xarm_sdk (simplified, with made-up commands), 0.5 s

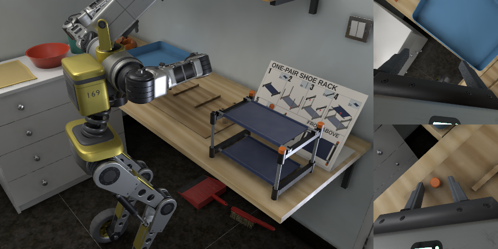R 343 248 26, 24 60 -77, 93 -38 0, 52. L 344 592 263, 19 23 -95, 55 -83 -10, 110. Base. Camera -345 -1169 859, 43 72 -55, 85 -52 -1
right.set_servo_cartesian([342.8, 247.6, 26.4, -179.9, -40.0, 67.9])
right.set_gripper_position(401)
left.set_servo_cartesian([343.7, 592.4, 262.7, -174.3, -16.3, 31.8])
left.set_gripper_position(850)
base.move(0.0, 0.0, 0.0)

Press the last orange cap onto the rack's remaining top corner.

right.set_servo_cartesian([343.2, 248.0, 26.2, -180.0, -40.0, 67.9])
right.set_gripper_position(0)
left.set_servo_cartesian([343.7, 592.6, 262.1, -174.3, -16.3, 31.8])
